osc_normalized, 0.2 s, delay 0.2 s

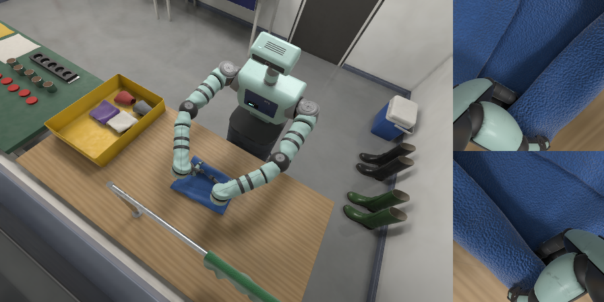R 515 -101 848, -94 1 -35, 35 0 -94, 15, tips 13 24 104, 18 52 105, 3 52 105. L 517 79 849, -94 0 -35, -35 0 94, 14, tips 13 -24 105, 18 -51 105, 3 -50 105. Base. Camera 928 199 1832, -49 -20 -85, -53 84 10

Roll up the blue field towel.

[0.000, 0.000, 0.000, 0.000, 0.000, 0.000, 0.66, 0.000, 0.000, 0.000, 0.000, 0.000, 0.000, 0.000, 0.000, 0.000, 0.000, 0.000, 0.000, -0.005, 0.008, -0.002, 0.69, 0.000, 0.000, 0.000, 0.000, 0.000, 0.000, 0.000, 0.000, 0.000, 0.000, 0.000, 0.000]
